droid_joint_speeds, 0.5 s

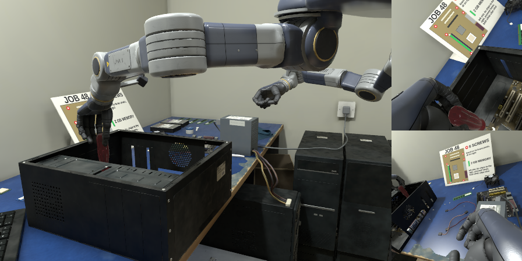R joints 26 66 -58 46 110 -84 -10, 564 -64 215, -59 58 -56, 74 67 -9, 8, tips 18 30 106, 18 64 108, 7 43 74, -10 40 66, -21 40 59. L joints 93 89 -96 79 88 -45 0, 456 582 185, 2 3 -100, -97 -25 -2, 23, tips 16 -28 125, 20 -67 125, 4 -63 125, -13 -59 121, -28 -61 109. Torso joints 668. Base. Camera -421 692 411, 88 -40 -24, -42 -91 -2

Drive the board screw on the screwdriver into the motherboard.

[0.00, 0.00, 0.00, 0.00, 0.00, 0.00, 0.00, 0.91, 0.000, 0.000, 0.000, 0.000, 0.000, 0.000, 0.000, 0.000, 0.000, 0.000, 0.000, 0.000, 0.000, 0.000, 0.000, -0.39, -0.29, 0.62, -0.97, 0.66, -1.06, -2.29, 0.92, 0.001, 0.002, 0.002, 0.000, 0.000, 0.000, 0.000, 0.000, 0.000, 0.000, 0.000, 0.000, 0.000, 0.000, 0.000, -0.002, 0.000, 0.000, 0.000]
